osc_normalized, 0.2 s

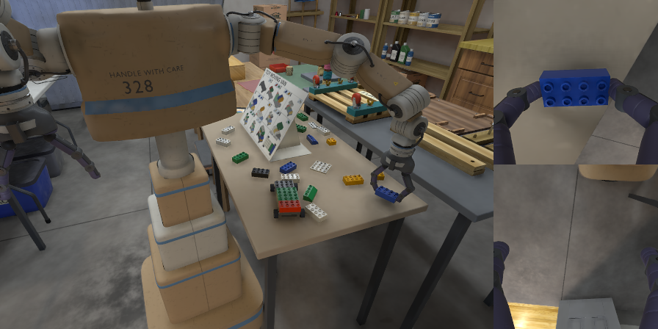R 319 -259 307, 0 0 -100, 0 100 0, 126, tips 0 -74 146, 0 74 147. L 387 589 38, 0 0 -100, 96 29 0, 57, tips 0 37 146, 0 -37 146. Base. Camera 851 -81 604, -78 32 -54, 40 92 -3

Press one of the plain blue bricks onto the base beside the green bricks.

[0.000, 0.000, 0.000, 0.000, 0.000, 0.000, -1.00, 0.000, 0.000, 0.000, 0.000, 0.000, 0.000, -0.030, -0.272, 0.090, 0.002, -0.002, 0.126, 0.34, 0.000, -0.015, -0.006, 0.000, 0.006, -0.007, 0.000, 0.000, 0.000]
